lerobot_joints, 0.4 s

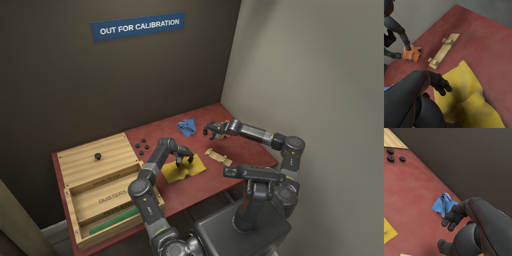R joints 86 58 -93 89 66 -37 28, 607 -302 973, 20 5 -98, 95 25 20, 22, tips 15 28 124, 24 66 125, 6 65 125, -10 40 66, -22 39 60. L joints 76 2 -80 51 99 -60 -48, 538 -104 904, 0 0 -100, -2 100 0, 58, tips 15 -10 125, 23 -83 126, 6 -83 125, -10 -40 66, -22 -39 59. Torso joints 322. Base. Camera -194 369 2026, 60 -40 -69, -49 -87 9
{"right_j1.pos": 85.8, "right_j2.pos": 58.2, "right_j3.pos": -92.6, "right_j4.pos": 89.5, "right_j5.pos": 66.0, "right_j6.pos": -37.0, "right_j7.pos": 28.3, "right_grip.pos": 23, "right_thumb_x.pos": 15.1, "right_thumb_y.pos": 28.4, "right_thumb_z.pos": 124.0, "right_index_x.pos": 23.8, "right_index_y.pos": 65.8, "right_index_z.pos": 125.0, "right_middle_x.pos": 6.2, "right_middle_y.pos": 65.2, "right_middle_z.pos": 125.0, "right_ring_x.pos": -9.8, "right_ring_y.pos": 40.1, "right_ring_z.pos": 65.9, "right_little_x.pos": -21.6, "right_little_y.pos": 39.1, "right_little_z.pos": 59.6, "left_j1.pos": 76.0, "left_j2.pos": 2.3, "left_j3.pos": -80.3, "left_j4.pos": 51.4, "left_j5.pos": 99.4, "left_j6.pos": -60.2, "left_j7.pos": -48.2, "left_grip.pos": 60, "left_thumb_x.pos": 14.8, "left_thumb_y.pos": -10.4, "left_thumb_z.pos": 124.6, "left_index_x.pos": 23.5, "left_index_y.pos": -82.8, "left_index_z.pos": 125.8, "left_middle_x.pos": 6.1, "left_middle_y.pos": -83.3, "left_middle_z.pos": 125.1, "left_ring_x.pos": -10.1, "left_ring_y.pos": -40.0, "left_ring_z.pos": 65.9, "left_little_x.pos": -21.7, "left_little_y.pos": -38.9, "left_little_z.pos": 59.4, "t1.pos": 322.0, "forward.pos": 0.0, "left.pos": 0.0, "turn_left.pos": 0.0}

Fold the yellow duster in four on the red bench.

{"right_j1.pos": 85.8, "right_j2.pos": 58.2, "right_j3.pos": -92.6, "right_j4.pos": 89.5, "right_j5.pos": 66.0, "right_j6.pos": -37.0, "right_j7.pos": 28.3, "right_grip.pos": 23, "right_thumb_x.pos": 15.0, "right_thumb_y.pos": 28.2, "right_thumb_z.pos": 124.1, "right_index_x.pos": 23.6, "right_index_y.pos": 66.2, "right_index_z.pos": 125.0, "right_middle_x.pos": 6.2, "right_middle_y.pos": 65.5, "right_middle_z.pos": 124.6, "right_ring_x.pos": -9.9, "right_ring_y.pos": 40.0, "right_ring_z.pos": 65.9, "right_little_x.pos": -21.3, "right_little_y.pos": 39.2, "right_little_z.pos": 59.1, "left_j1.pos": 75.4, "left_j2.pos": 1.7, "left_j3.pos": -80.1, "left_j4.pos": 49.9, "left_j5.pos": 99.4, "left_j6.pos": -60.1, "left_j7.pos": -49.4, "left_grip.pos": 60, "left_thumb_x.pos": 15.2, "left_thumb_y.pos": -10.2, "left_thumb_z.pos": 123.9, "left_index_x.pos": 23.5, "left_index_y.pos": -82.9, "left_index_z.pos": 125.8, "left_middle_x.pos": 6.0, "left_middle_y.pos": -82.9, "left_middle_z.pos": 125.1, "left_ring_x.pos": -10.1, "left_ring_y.pos": -40.0, "left_ring_z.pos": 66.0, "left_little_x.pos": -21.4, "left_little_y.pos": -39.0, "left_little_z.pos": 59.5, "t1.pos": 321.9, "forward.pos": 0.0, "left.pos": 0.0, "turn_left.pos": 0.0}
